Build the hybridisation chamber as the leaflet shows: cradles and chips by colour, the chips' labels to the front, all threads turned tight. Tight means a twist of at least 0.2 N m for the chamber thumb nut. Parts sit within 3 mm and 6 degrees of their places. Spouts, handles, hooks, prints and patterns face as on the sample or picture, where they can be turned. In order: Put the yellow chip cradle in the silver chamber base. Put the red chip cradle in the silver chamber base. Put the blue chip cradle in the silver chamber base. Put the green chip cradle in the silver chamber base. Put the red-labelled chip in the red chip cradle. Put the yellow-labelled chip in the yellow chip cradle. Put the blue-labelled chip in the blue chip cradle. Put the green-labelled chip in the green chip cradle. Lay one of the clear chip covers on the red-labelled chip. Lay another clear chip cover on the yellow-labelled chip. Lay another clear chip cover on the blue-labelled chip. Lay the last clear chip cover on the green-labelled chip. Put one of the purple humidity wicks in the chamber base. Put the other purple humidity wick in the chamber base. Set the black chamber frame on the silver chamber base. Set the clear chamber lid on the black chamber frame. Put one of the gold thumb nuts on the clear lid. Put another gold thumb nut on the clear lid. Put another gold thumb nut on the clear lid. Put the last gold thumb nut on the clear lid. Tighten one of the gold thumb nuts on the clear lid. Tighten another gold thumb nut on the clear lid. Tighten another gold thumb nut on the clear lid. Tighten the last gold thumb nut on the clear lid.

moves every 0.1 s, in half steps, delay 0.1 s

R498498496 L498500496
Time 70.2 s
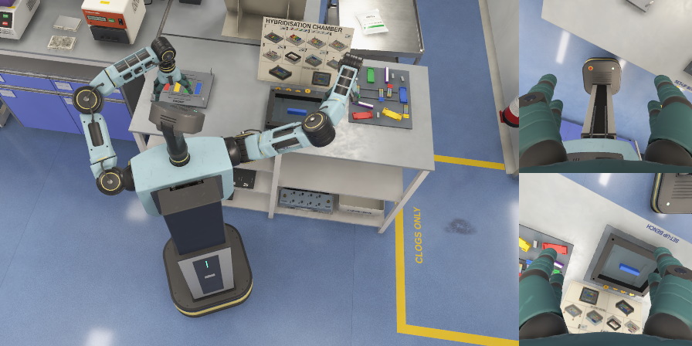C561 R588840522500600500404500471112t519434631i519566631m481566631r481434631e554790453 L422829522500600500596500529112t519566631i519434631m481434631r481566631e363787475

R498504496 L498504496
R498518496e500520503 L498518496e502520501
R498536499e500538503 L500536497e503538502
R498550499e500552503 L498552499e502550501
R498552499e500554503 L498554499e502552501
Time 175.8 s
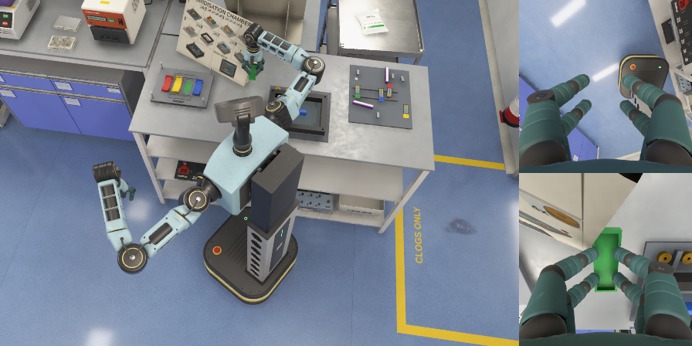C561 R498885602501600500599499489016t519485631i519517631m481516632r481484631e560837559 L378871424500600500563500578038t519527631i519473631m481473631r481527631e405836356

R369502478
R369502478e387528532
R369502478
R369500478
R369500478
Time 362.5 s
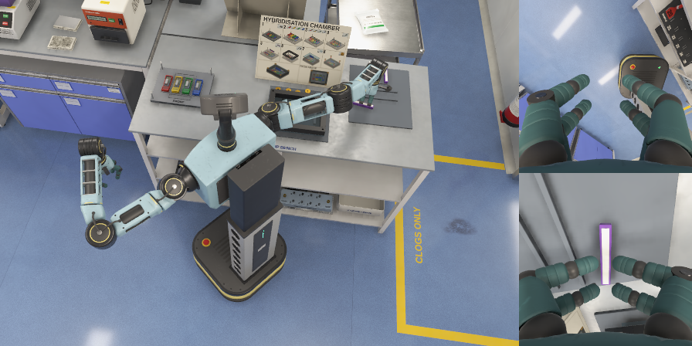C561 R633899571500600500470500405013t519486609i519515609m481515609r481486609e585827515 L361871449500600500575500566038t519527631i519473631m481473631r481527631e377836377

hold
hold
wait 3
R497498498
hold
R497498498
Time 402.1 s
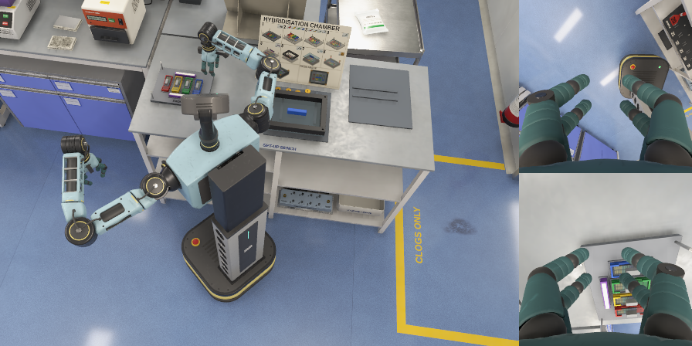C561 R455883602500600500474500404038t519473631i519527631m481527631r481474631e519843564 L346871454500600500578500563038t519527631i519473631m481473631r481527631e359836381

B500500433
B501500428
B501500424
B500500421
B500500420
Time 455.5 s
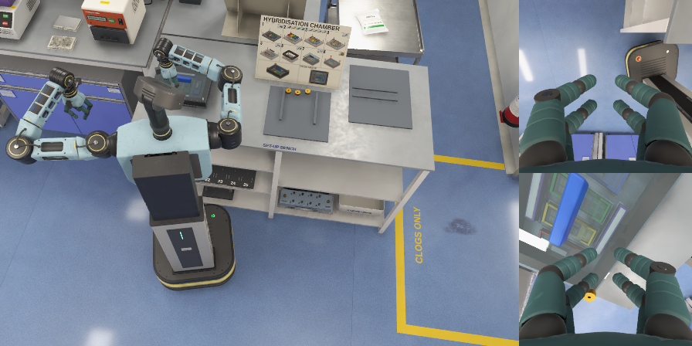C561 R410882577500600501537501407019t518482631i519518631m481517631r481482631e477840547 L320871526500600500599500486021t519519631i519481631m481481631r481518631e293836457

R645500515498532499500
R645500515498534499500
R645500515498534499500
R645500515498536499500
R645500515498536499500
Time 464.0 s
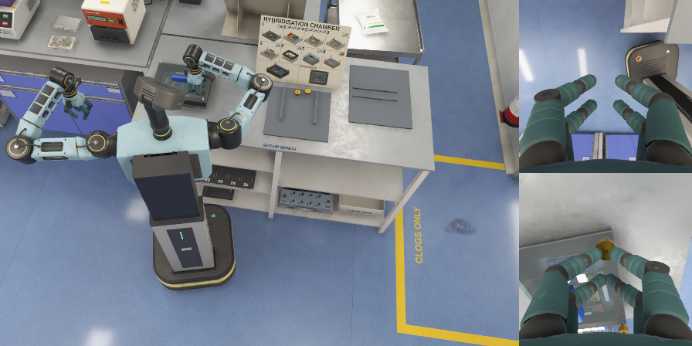C561 R439883569501600500469500405008t518489631i519513631m481506628r481494628e508844540 L320871526500600500599500486021t519519631i519481631m481481631r481518631e293837457

hold
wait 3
R504498498
R506498499
hold
hold
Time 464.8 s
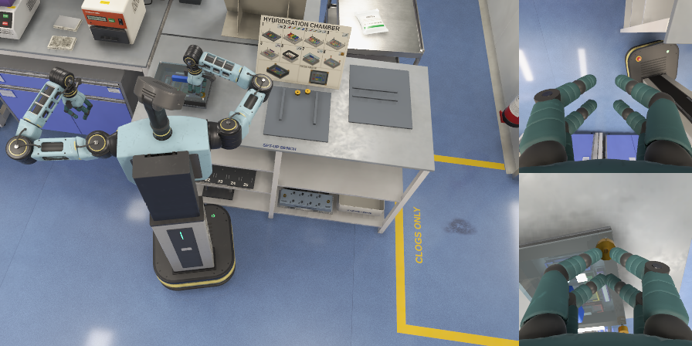C561 R439884569500600500469500405008t518489631i519513631m481506628r481494628e508844540 L320871526500600500599500486021t519519631i519481631m481481631r481518631e293836457

hold
R502500497
R502504497
R502508497
R502512497
R502512497
R502512497
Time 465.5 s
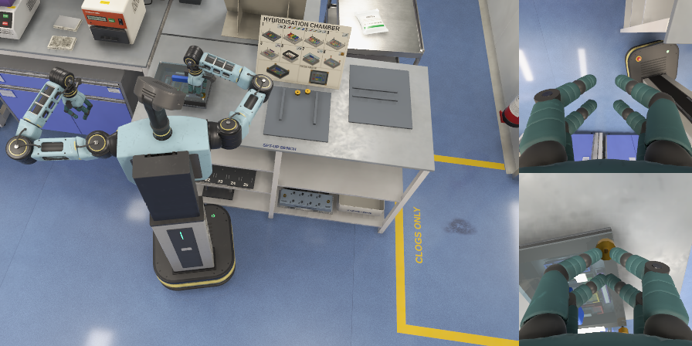C561 R439885568500600500469500405008t518489631i519513631m481506628r481494628e508845539 L320871526500600500599500486021t519519631i519481631m481481631r481518631e293836457

R501512498
R501512498
R501510498
R501510498
R502510497
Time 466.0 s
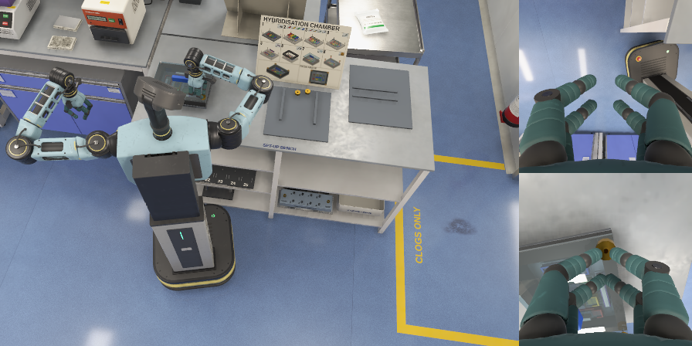C561 R439888568500600500469500405008t518489631i519513631m481506628r481494628e509846539 L320871526500600500599500486021t519519631i519481631m481481631r481518631e293836457

hold
hold
R501498498
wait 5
Ri500484492m500492496r500508496
Rt501505498i500490496m500498499r500502499
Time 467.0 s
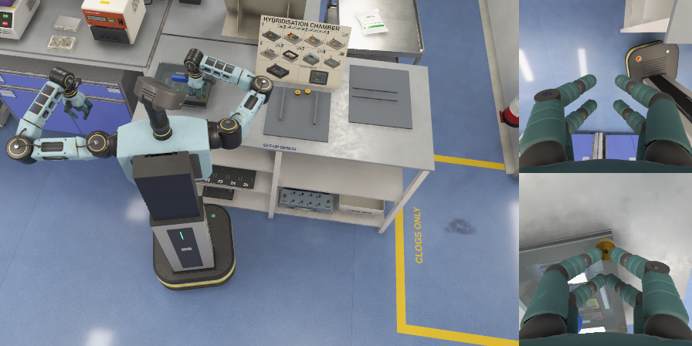C561 R439889568500600500469500405008t518489631i519513631m481506628r481494628e509846539 L320871526500600500599500486021t519519631i519481631m481481631r481518631e293836457

Rt501498500i500499499m500506502r500493502
Rt501495500i500504500m500510503r500489503
Rt500494500i500505500
R503500500t500496500
Ri500502500
Rr500499500
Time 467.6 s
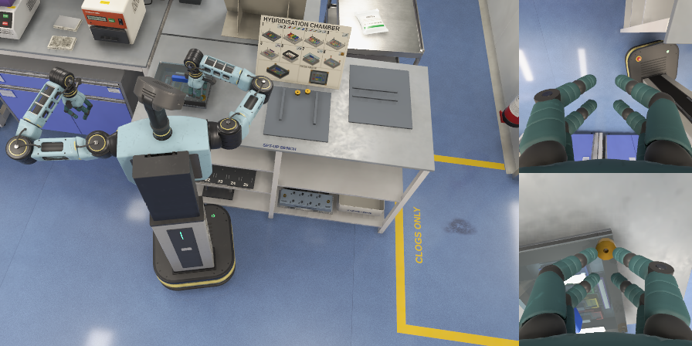C561 R439889568500600500469500405017t519483631i519517631m481515631r481484631e509846539 L320871526500600500599500486021t519519631i519481631m481481631r481518631e293836457

Rm500501500
R502498497
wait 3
R508484499t500499500i500501500m500501500r500499500
R519470502
R548464506
R582470512
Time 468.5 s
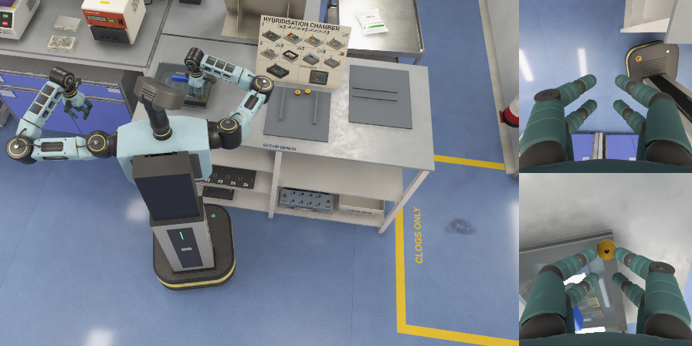C561 R440887569500600500469500405019t519482631i519517631m481517631r481483631e509845539 L320871526500600500599500486021t519519631i519481631m481481631r481518631e293836457

R612480518
R630490521
R637496521
R639498523
R639500523
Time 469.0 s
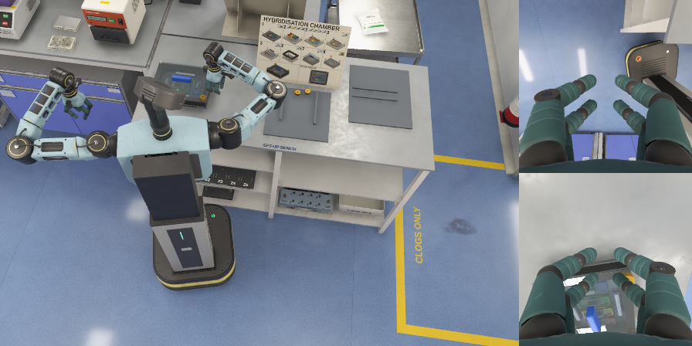C561 R462883573499600500469500405019t519482631i519518631m481517631r481483631e524843530 L320871526500600500599500486021t519519631i519481631m481481631r481518631e293836457

R639500523
R639500523
R639498523
R639498523
R639498523
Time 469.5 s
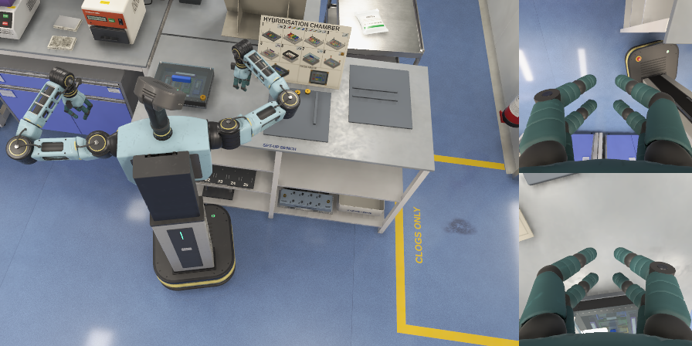C561 R492883578499600499469499405019t519482631i519518631m481517631r481483631e535841517 L320871526500600500599500486021t519519631i519481631m481481631r481518631e293836457

R639500523
R639500523
R639500523
R637500524
R637502524
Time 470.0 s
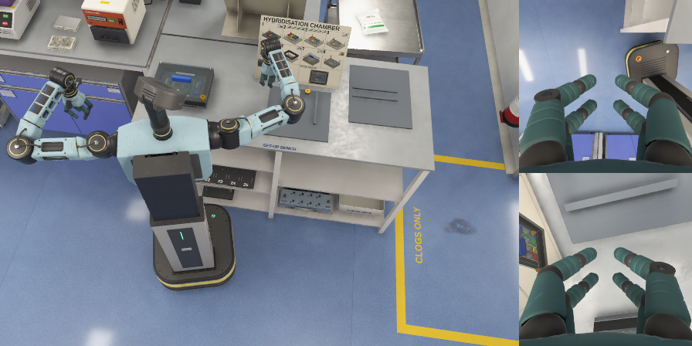C561 R521883584499600499469499405019t519482631i519518631m481517631r481483631e539839510 L320871526500600500599500486021t519519631i519481631m481481631r481518631e293836457

R633510523
R614530519
R588550514
R554556508
R525550504
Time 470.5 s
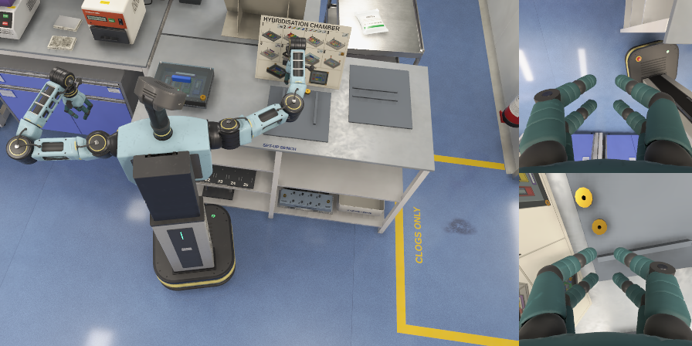C561 R548887588499600499469499405019t519482631i519518631m481517631r481483631e538840513 L320871526500600500599500486021t519519631i519481631m481481631r481518631e293836457

R507532500
R498516499
hold
hold
hold
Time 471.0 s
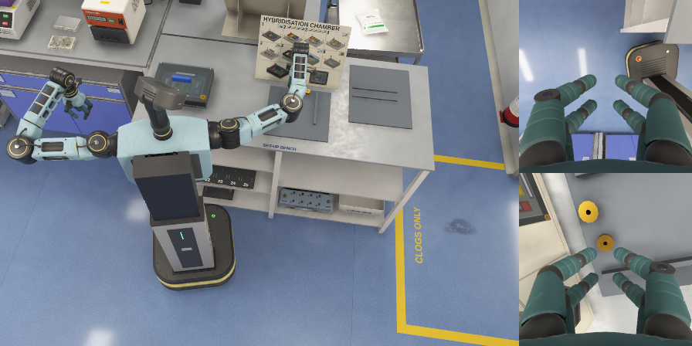C561 R551894589500600500469500405019t519482631i519518631m481517631r481483631e537842514 L320871526500600500599500486021t519519631i519481631m481481631r481518631e293836457

hold
hold
hold
R497498498
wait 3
R500508497
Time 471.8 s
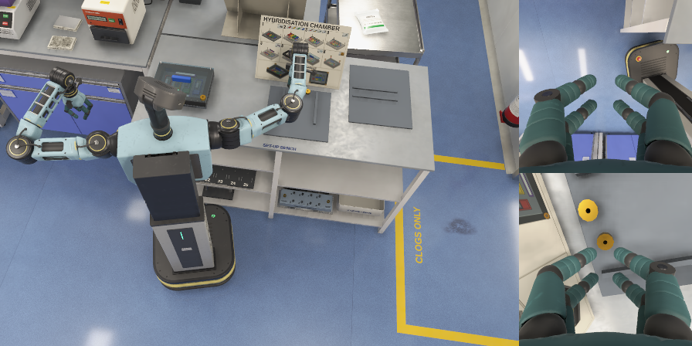C561 R550894589500600500469500405019t519482631i519518631m481517631r481483631e537842514 L320871526500600500599500486021t519519631i519481631m481481631r481518631e293836457

R500520497
R500532497
R498538499
R498536499e498502499
R498532499
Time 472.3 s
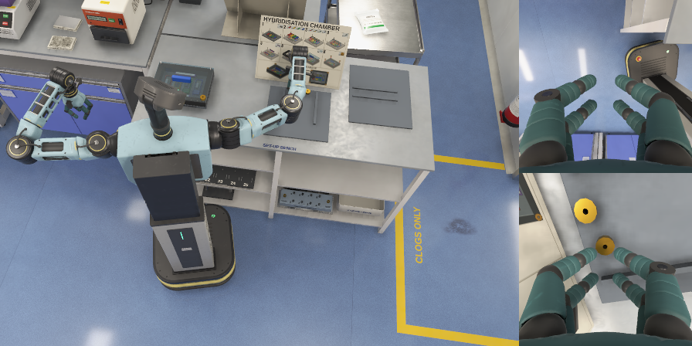C561 R550899589500600500469500405019t519482631i519518631m481517631r481483631e537843514 L320871526500600500599500486021t519519631i519481631m481481631r481518631e293836457

hold
R500508497
hold
Rt500505500i500495500m500495500r500505500
hold
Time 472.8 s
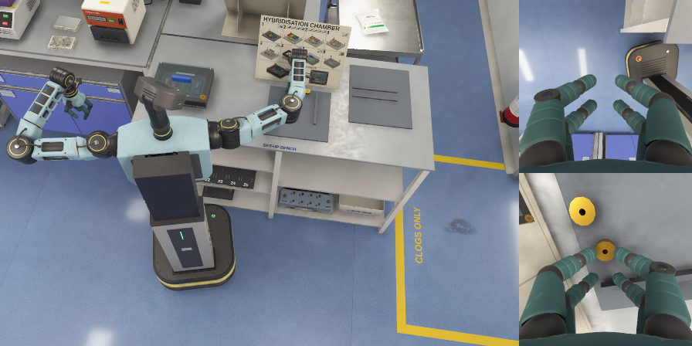C561 R550903589500600500469500405019t519482631i519518631m481517631r481483631e537843514 L320871526500600500599500486021t519519631i519481631m481481631r481518631e293836457

Rt500502500i500495500m500495500r500505500
Ri500497499m500498499r500502499
Rt500505498i500492497m500494497r500506497
Rt500506498i500491496m500493497r500507497
Rt500507498i500490496m500492497r500508497
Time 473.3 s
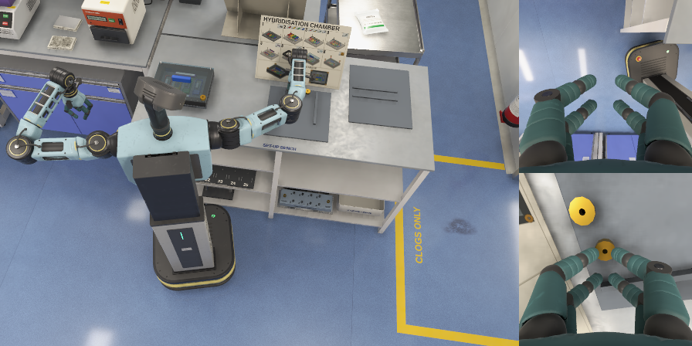C561 R550903589500600500469500405011t519486630i519513631m481510630r481490630e537843514 L320871526500600500599500486021t519519631i519481631m481481631r481518631e293836457

Rt500505498i500492497m500494498r500506498
Rt500506498i500491497m500494498r500506498
Rt500507497i500489495m500494497r500506497
Ri500488495m500492496r500508496
Rt500508497i500487494m500491496r500509496
hold
R498496499
R498486499
R500468500
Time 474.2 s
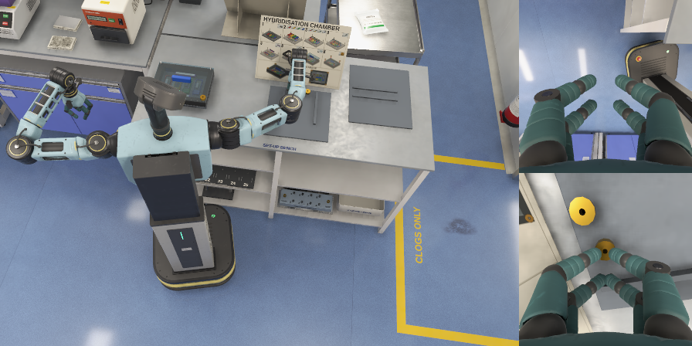C561 R550903589500600500469500405008t519488630i519512630m481506628r481494628e537843514 L320871526500600500599500486021t519519631i519481631m481481631r481518631e293836457

R500446497500498500500
R497422498500494500500
R491398498500490500500
R466398505500486500500
R426422514500482500500
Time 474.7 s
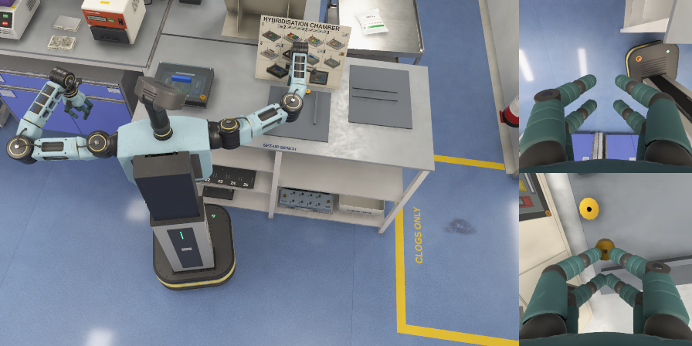C561 R550890589500600500472500404008t519488630i519512630m481506628r481494628e537840514 L320871526500600500599500486021t519519631i519481631m481481631r481518631e293836457

R393452522500478500500
R372478526500476500500
R365490525500476500500
R362498526500474500500
R365498525499474502500
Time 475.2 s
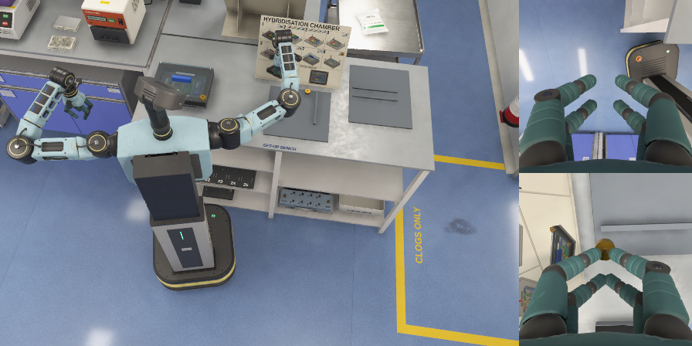C561 R529880594501600500487500401008t519488630i519512630m481506628r481494628e534839518 L320871526500600500599500486021t519519631i519481631m481481631r481518631e293836457

R365500525500472503500
R365498525500472503500
R362498526502472501500
R364498527500472500500
R364500527500472500500
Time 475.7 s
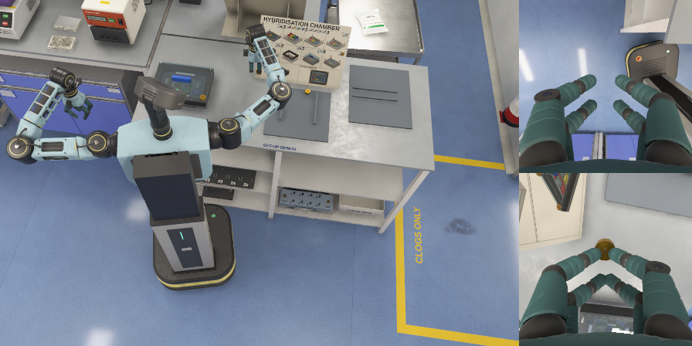C561 R500880600500600500507500400008t519488630i519512630m481506628r481494628e525840529 L320871526500600500599500486021t519519631i519481631m481481631r481518631e293836457

R365500525500474500500
R365498525502476501500
R365498525502476501500
R365498525502478501500
R371500525502480501500
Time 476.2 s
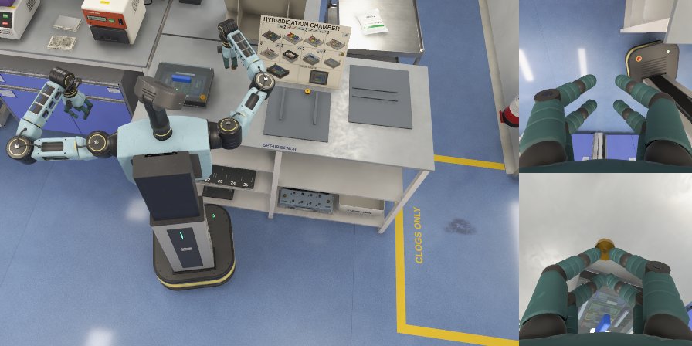C561 R471880606501600500526500403008t519488630i519512630m481506628r481494628e507840540 L320871526500600500599500486021t519519631i519481631m481481631r481518631e293837457

R380504522502484501500
R404512517502488501500
R436520512
R466522505
hold
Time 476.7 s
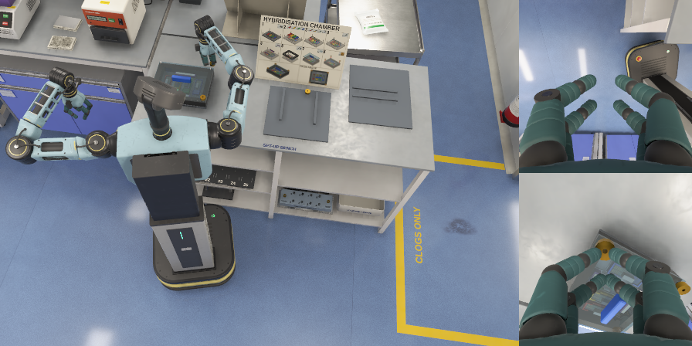C561 R447882611500600500537500407008t519488630i519512630m481506628r481494628e487838546 L320871526500600500599500486021t519519631i519481631m481481631r481518631e293837457

hold
hold
hold
hold
hold
R504500498
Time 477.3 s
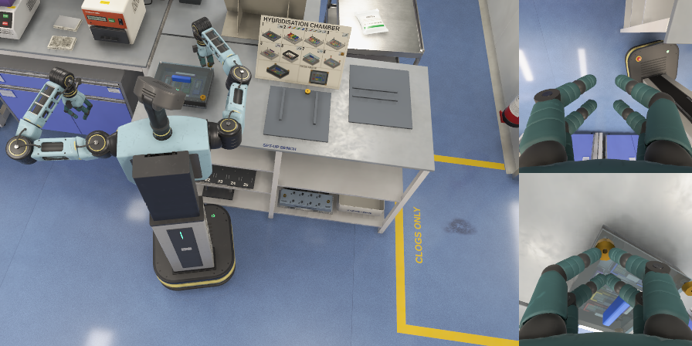C561 R445884611500600500537500407008t519488630i519512630m481506628r481494628e486839546 L320871526500600500599500486021t519519631i519481631m481481631r481518631e293837457

R507500498
hold
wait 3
R502500497
R502506497
R502510497
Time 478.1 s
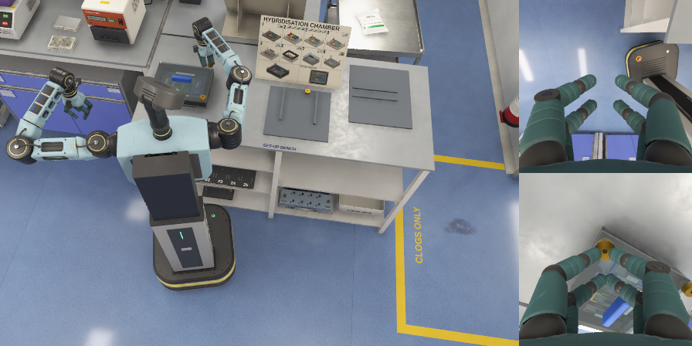C561 R445884611500600500537500407008t519488630i519512630m481506628r481494628e486840546 L320871526500600500599500486021t519519631i519481631m481481631r481518631e293837457

R502512497
R502510497
R502510497
R501510498
R501510498
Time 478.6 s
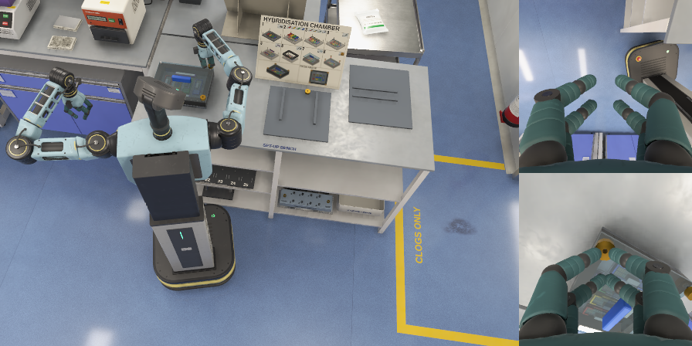C561 R445886611500600500537500407008t519488630i519512630m481506628r481494628e487840546 L320871526500600500599500486021t519519631i519481631m481481631r481518631e293837457

R504512498
R504512498
hold
R502504497
hold
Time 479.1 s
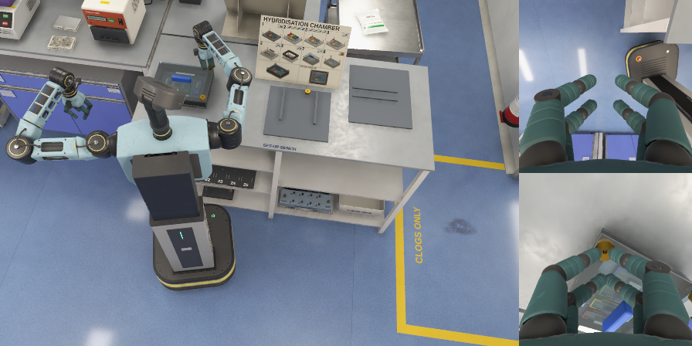C561 R445889611500600500537500407008t519488630i519511630m481506628r481494628e487842546 L320871526500600500599500486021t519519631i519481631m481481631r481518631e293837457

hold
Rt500508497i500488495m500493497r500507497
Rt500503499i500495498m500500499r500500499
Rt500498501i500502501m500508502r500492502
Rt500496501i500505501m500510502r500490502
Rt500495501i500506501m500509502r500491502
Rt500495501
Rt500495501
